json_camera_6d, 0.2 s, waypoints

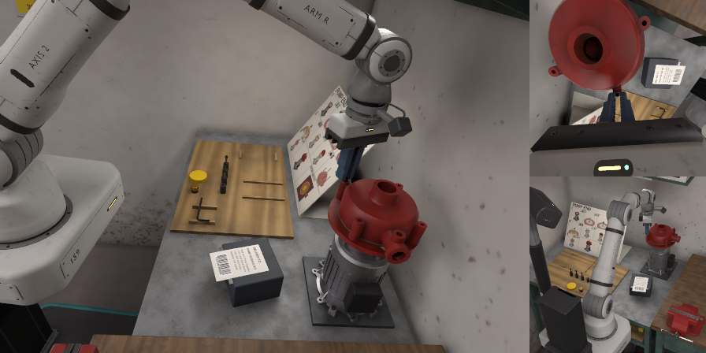R 159 -8 633, -11 81 58, -89 17 -41, 8. Base. Camera 637, 11 -81 -58
{"arm": {"position": [0.159, -0.008, 0.633], "rotation": [0.434, 0.562, -0.704, -0.894, 0.171, -0.415], "gripper": 0.008}, "base": [0.000, 0.000, 0.000]}

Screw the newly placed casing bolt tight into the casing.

{"arm": {"position": [0.162, -0.009, 0.635], "rotation": [-0.028, 0.580, -0.814, -0.994, -0.102, -0.038], "gripper": 0.018}, "base": [0.000, 0.000, 0.000]}
